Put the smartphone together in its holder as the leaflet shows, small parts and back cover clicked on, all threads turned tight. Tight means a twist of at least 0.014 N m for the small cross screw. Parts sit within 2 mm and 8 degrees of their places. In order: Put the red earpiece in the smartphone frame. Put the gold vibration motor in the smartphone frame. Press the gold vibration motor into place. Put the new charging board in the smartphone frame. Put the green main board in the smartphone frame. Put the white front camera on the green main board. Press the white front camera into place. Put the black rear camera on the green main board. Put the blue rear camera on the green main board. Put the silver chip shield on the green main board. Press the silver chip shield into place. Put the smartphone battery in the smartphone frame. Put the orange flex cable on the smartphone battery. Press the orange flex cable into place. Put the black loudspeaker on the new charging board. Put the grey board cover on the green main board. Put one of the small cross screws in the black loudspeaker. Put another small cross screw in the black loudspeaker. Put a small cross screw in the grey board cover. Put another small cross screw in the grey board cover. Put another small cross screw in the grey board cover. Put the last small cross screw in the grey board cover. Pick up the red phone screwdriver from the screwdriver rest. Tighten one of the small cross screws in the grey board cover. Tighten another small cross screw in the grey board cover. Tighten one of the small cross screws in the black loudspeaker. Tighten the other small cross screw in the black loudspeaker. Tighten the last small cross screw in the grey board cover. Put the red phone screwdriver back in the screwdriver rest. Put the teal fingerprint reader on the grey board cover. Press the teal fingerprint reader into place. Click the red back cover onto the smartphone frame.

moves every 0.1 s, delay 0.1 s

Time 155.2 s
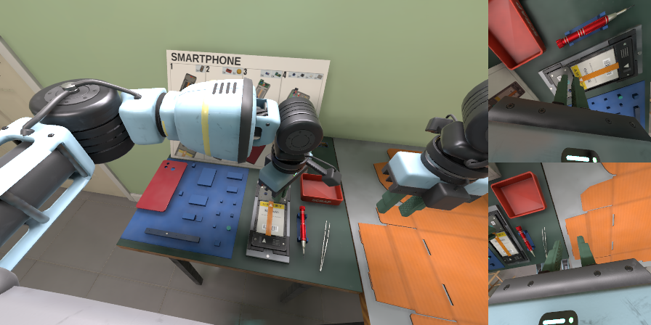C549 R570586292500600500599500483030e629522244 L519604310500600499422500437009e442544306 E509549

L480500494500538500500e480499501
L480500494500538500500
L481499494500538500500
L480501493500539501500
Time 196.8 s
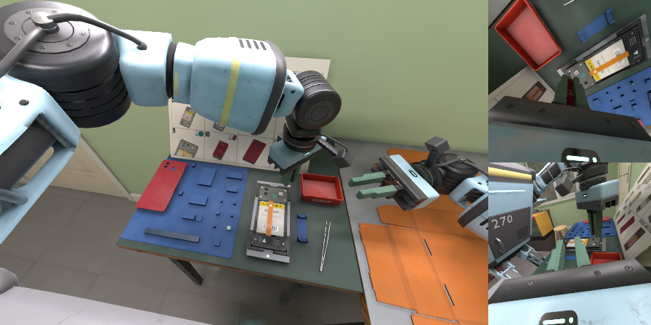C549 R556584303402500482482500598020e628572240 L525598317500600498417499445010e452524303 E509549

L501504500500550500500e498509502
L501504500500559500500e499508502
L501504499499560500500e498509502
L500504499499560500500e499510502
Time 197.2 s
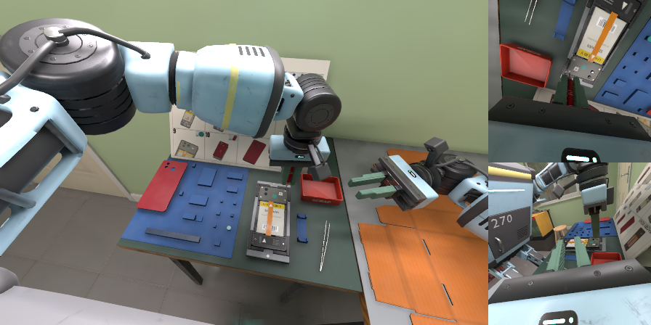C549 R556585304402500482482500598020e628572240 L525598317500600499401500514010e452528303 E509549

L500504499499560499500e498508502
L500504499499561500500e498507501
L500504498500561500500e499510502
L500504498500561500500e499510502
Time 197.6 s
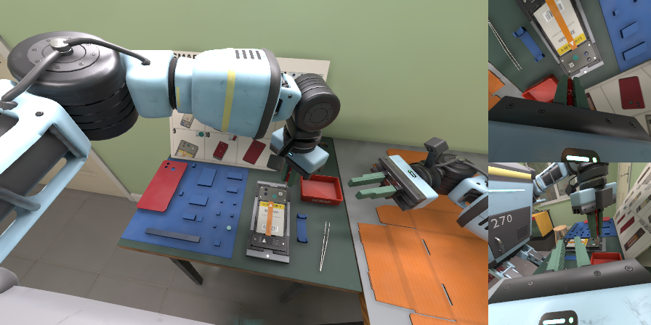C549 R556585304402500482482500598020e628572240 L525598317500600499449501586010e451531304 E509549

L500504498499560500500e499507501
L499504498499560501500e501508501
L499504499500561500500e500506501
L499504499500561500500e499506501
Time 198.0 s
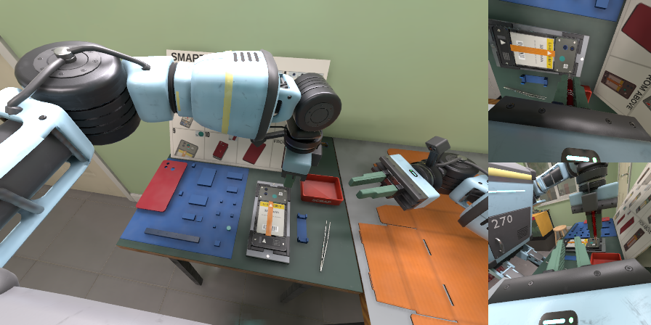C549 R556584303402500482482500598020e628572240 L525598316500600499536501593010e450533304 E509549

L499504499499560500500e500507501
L499504499499559501500e501508501
L499504499500558500500e500506501
L499504499500557500500e500507501
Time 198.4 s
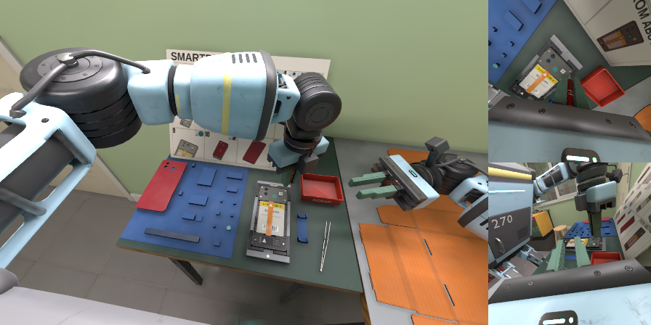C549 R556584303402500482482500598020e628572240 L525597316500600499598500521010e450535305 E509549

L499504500499557500500e498505500
L499504500499558500500e500506501
L499504500499558500500e501506501
L500504499500557500500e500507501
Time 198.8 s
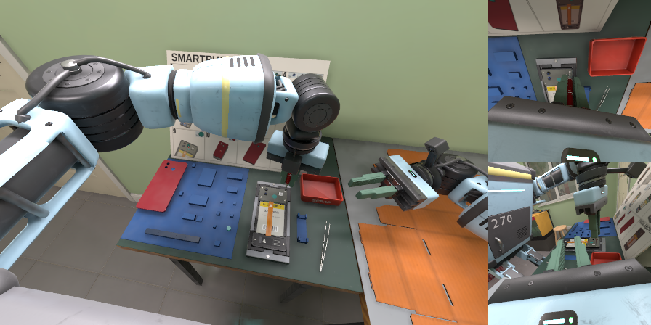C549 R556584303402500482482500598020e628572240 L525597317500600499580499440010e449536305 E509549

L500504499500556500500e500504500
L500501499499538500500
L500498500
L500497500500484500500
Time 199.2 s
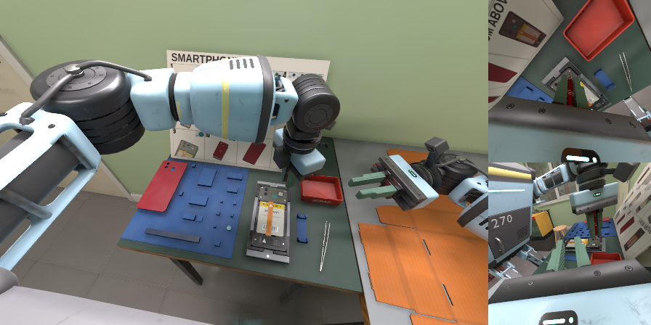C549 R556585303402500482482500598020e628572240 L525598317500600498537499407010e449538305 E509549

L500497500500459500500e501496500
L500499500500447500500
L500500500500444500500e501496500
L500500499500443501500
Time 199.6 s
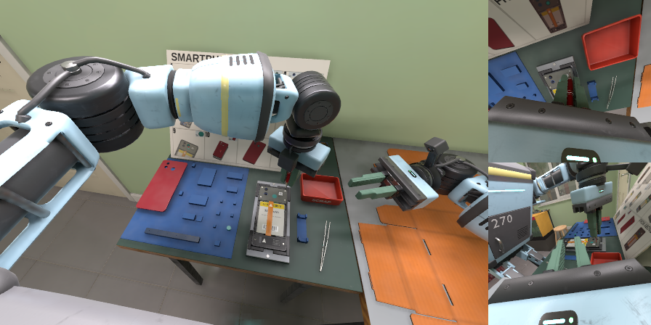C549 R556585303402500482482500598020e628572240 L525597316500600498583499445010e449537305 E509549

L500499499500443501500e501494499
L501499500500443500500
L501500500500443500500
L500500500500442500500e500494499
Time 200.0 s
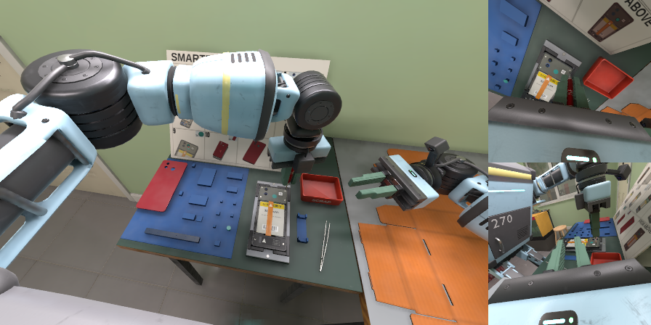C549 R556585303402500482482500598020e628572240 L525597316500600498596500527010e450535305 E509549

Re500502499 L500499500500441500500
L500499500500441500500e502495500
L500502500500440501500
L501498501500440501500e502492498
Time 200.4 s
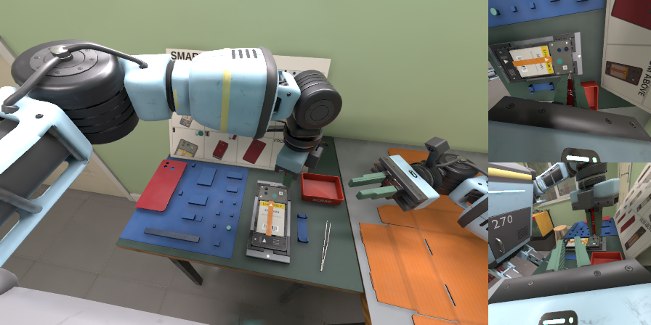C549 R556584303402500482482500598020e628572239 L525596316500600498540501591010e450532304 E509549

L500499501500440500500
L500500500500441500500e502493499
L500501500500440500500
L501499501500440500500e502493498
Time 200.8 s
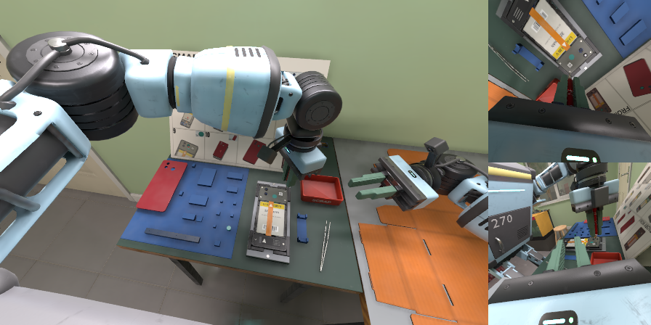C549 R556585303402500482482500598020e628572239 L525597316500600498454501589010e451530304 E509549

L500500501500440500500
L500499500500440500500e500492498
L499499500500441500500e501490498
L499499500500441500500
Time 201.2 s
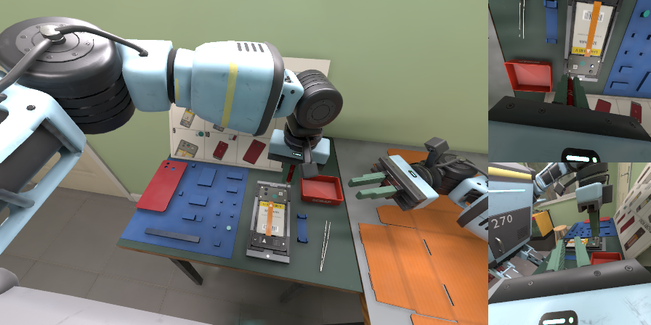C549 R556585303402500482482500598020e628572240 L525597317500600498400500508010e451526303 E509549

L500500501500440500500e501490497
L500501500500451500500
L500499500500475500500
L500499500500493500500
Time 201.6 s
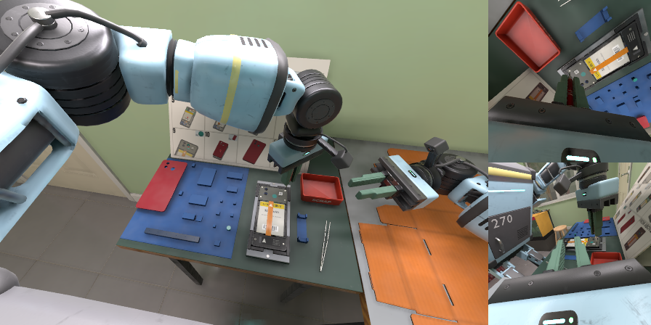C549 R556584303402500482482500598020e628572239 L525597317500600498416499446010e452523302 E509549

hold
hold
L500504500
L500508500500504500500
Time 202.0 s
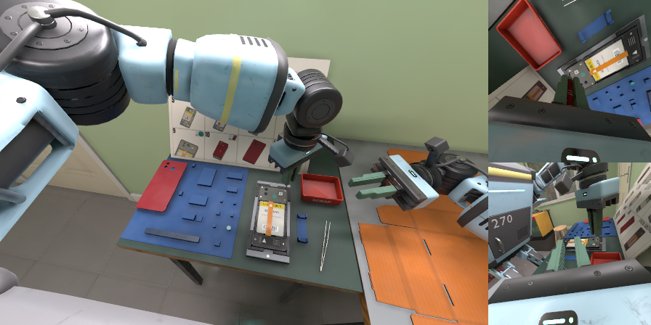C549 R556584303402500482482500598020e628572240 L525597317500600498417499444010e452523302 E509549

L500507500500525500500
L500504500500547500500e497508502
L500504500500558500500e497508502
L500504500500560500500e497508502
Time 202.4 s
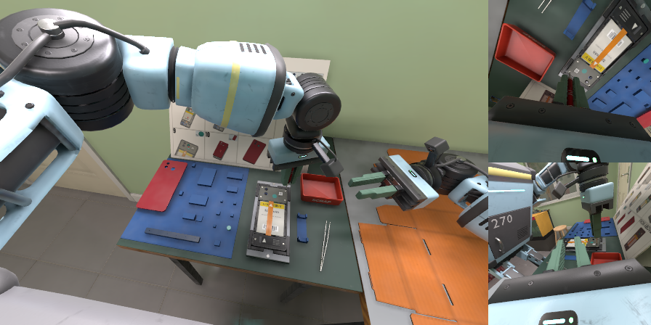C549 R556584303402500482482500598020e628572240 L525598317500600499401500487010e452526303 E509549

L500504499499560500500e498509502
L500504499499560500500e499509503
L500504499500561500500e498511502
L500504499500561500500e500510502
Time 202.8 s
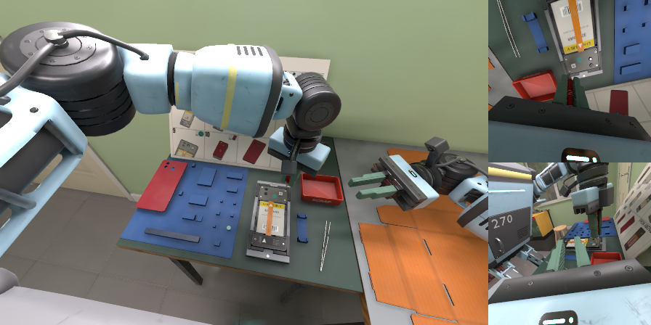C549 R556584303402500482482500598020e628572240 L525598317500600499436501577010e451530304 E509549

L500504499499561500500e499507501
L500504499499561500500
L499504499500561500500
L499504499500560500500e498506501
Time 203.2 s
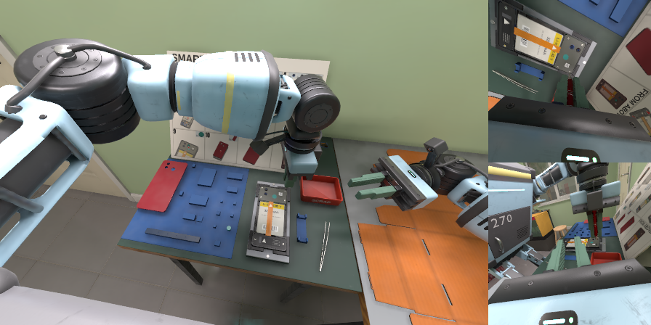C549 R556585304402500482482500598020e628573240 L525599317500600499521501598010e450533305 E509549

R500500500 L499504499500560501500e500506501
L499504499500560501500e500508501
L499504499499560500500e499507501
L499504499499558500500e499506501
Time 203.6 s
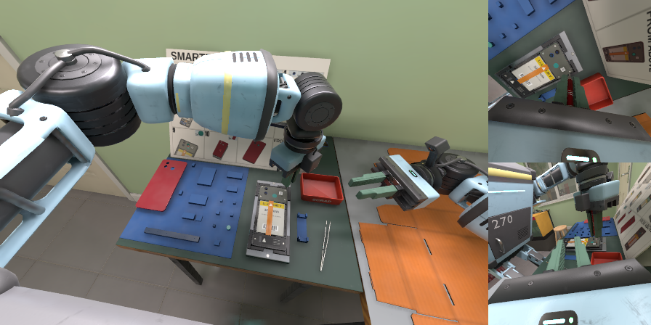C549 R556584303402500482482500598020e628573239 L525598316500600499584500555010e450534305 E509549

L499504499500558500500e500507501
L499504500500558500500e499506501
L499504500499558500500e499503500
L499504500499557500500
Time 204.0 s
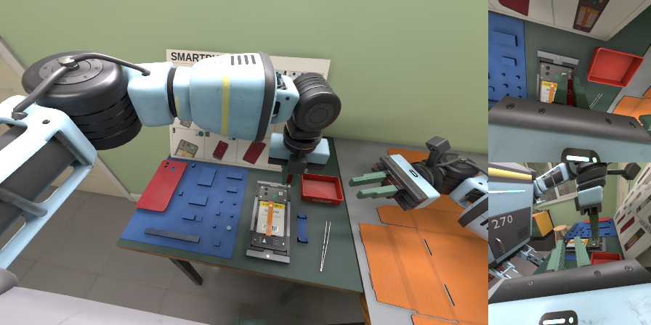C549 R556584303402500482482500598020e628572239 L525597316500600499596499472010e450535305 E509549

L499504500500557500500
L499504500500557500500e500506501
L500502500500543500500e500501500
L500499500500520500500
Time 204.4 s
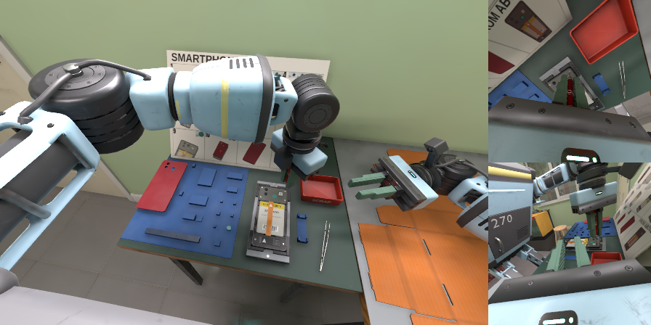C549 R556585303402500482482500598020e628572240 L525598317500600499545499411010e449537305 E509549

L500497500500492500500
L500497500500466500500
L500498500500452500500e501496500
L500499500500448501500
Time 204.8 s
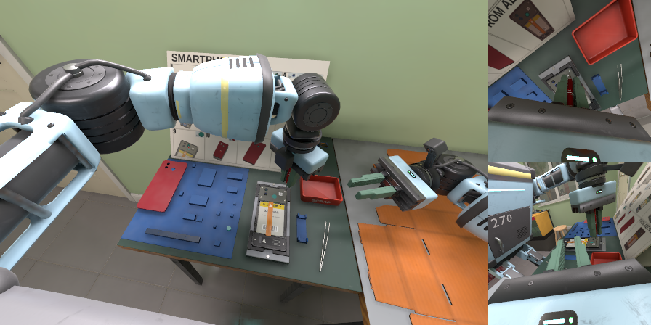C549 R556585303402500482482500598020e628573240 L525598317500600499565499424010e449537305 E509549

L500499499500448500500e501496500
L500499499500448500500
L500499500500447500500e500494499
L501499500500447500500
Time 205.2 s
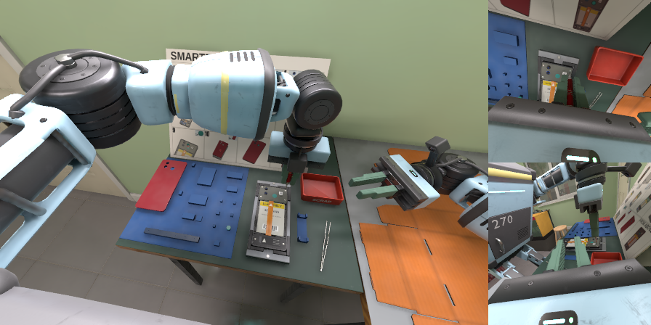C549 R556584303402500482482500598020e628572239 L525596316500600499600500492010e449535305 E509549

L500500500500448500500
L500501500499448500500e501497500
L500499500500461500500
L500499500500483500500
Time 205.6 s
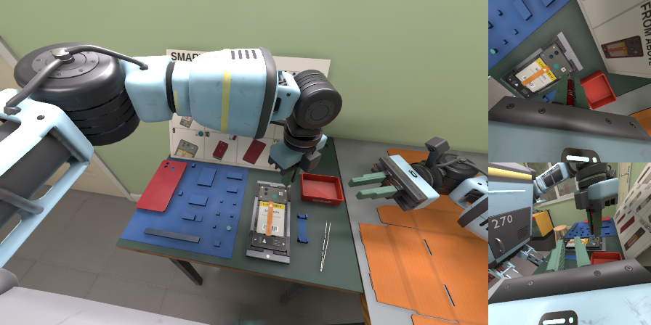C549 R556584303402500482482500598020e628572239 L525596316500600498577501563010e450532304 E509549

L500499500500496500500
hold
hold
L500503500
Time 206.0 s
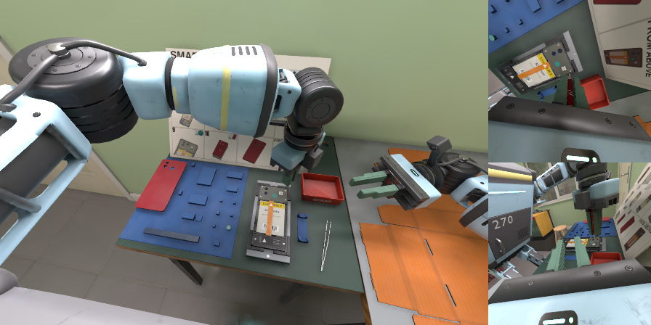C549 R556583303402500482482500598020e628572239 L525596316500600498572501569010e450532304 E509549

L500507500500501500500
L500507500500514500500
L500504500500534500500
L500504500500547500500e501505501
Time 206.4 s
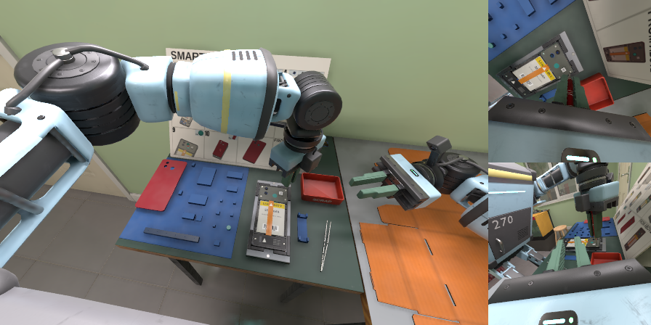C549 R556583303402500482482500598020e628572239 L525597316500600499582501558010e450533305 E509549

L500504500500551500500e498502500
L500504500500552500500e499503500
L500504501500552500500
L500504501500552500500
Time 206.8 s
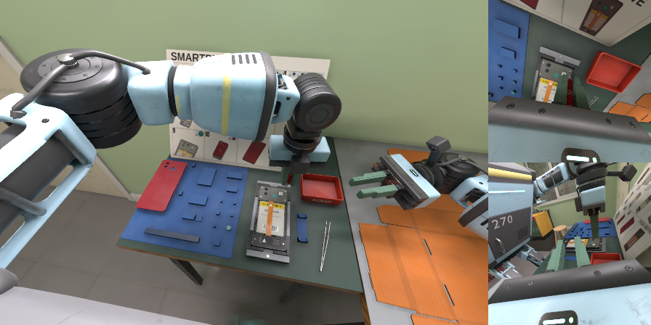C548 R556584303402500482482500598020e628572240 L525598316500600499599500486010e450535305 E509549

L500504500499552500500
L500504500499552500500e500505501
L499504500500551500500e500503501
L499504500500538500500e497501500
